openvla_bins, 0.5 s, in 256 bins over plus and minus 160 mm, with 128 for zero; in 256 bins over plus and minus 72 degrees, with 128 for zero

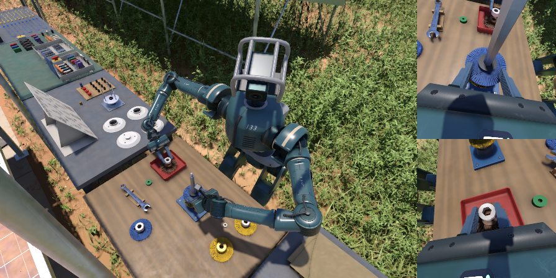R -221 108 1278, 50 87 5, -77 47 -43, 35. L -52 253 1067, -43 -1 90, 81 -43 39, 58. Base. Camera 1836, -2 -70 -72

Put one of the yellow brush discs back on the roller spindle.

157 115 46 128 129 128 0 202 167 100 127 127 127 135 128 128 128
